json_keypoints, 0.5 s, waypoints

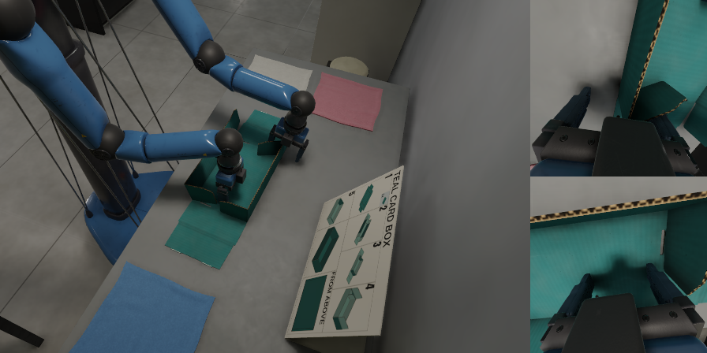R 468 -85 15, 1 0 -100, -1 -100 0, 93. L 578 120 33, -13 2 -99, -99 7 13, 94. Base. Camera 721 -658 934, -15 58 -80, 94 33 6
{"right": {"points": [467.6, -84.5, 134.8, 468.8, -27.8, 14.8, 468.0, -141.2, 14.8]}, "left": {"points": [593.7, 117.9, 152.2, 521.4, 124.1, 40.9, 633.9, 116.4, 25.6]}, "base": [0.0, 0.0, 0.000]}

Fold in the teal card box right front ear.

{"right": {"points": [467.1, -85.1, 119.5, 467.6, -28.3, -0.5, 467.0, -141.8, -0.5]}, "left": {"points": [606.6, 78.7, 152.8, 553.6, 83.2, 38.9, 627.4, 78.3, 28.8]}}
